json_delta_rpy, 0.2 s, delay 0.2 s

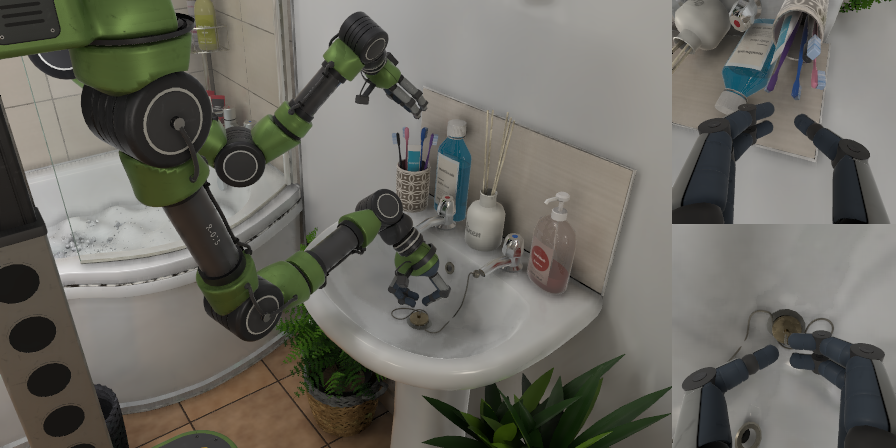R 584 -186 775, 10 -5 -99, -55 83 -10, 9, tips 0 -14 130, 12 13 131, -12 12 131. L 734 42 1109, 62 -24 -75, 15 97 -18, 22, tips 0 20 146, 12 -19 146, -12 -19 147. Camera -103 -941 1582, 46 72 -52, 84 -55 -2

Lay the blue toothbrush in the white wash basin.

{"right": {"position": {"x": -10.9, "y": -14.8, "z": 39.4}, "grip": 0.36, "thumb": {"thumb_x": 0.0, "thumb_y": -0.9, "thumb_z": 0.2}, "index": {"index_x": 0.0, "index_y": 1.1, "index_z": 0.0}, "middle": {"middle_x": 0.0, "middle_y": 1.5, "middle_z": 0.0}}, "left": {"position": {"x": 8.2, "y": 1.1, "z": -8.5}, "rotation": {"roll": 0.2, "pitch": 0.5, "yaw": 0.0}}}
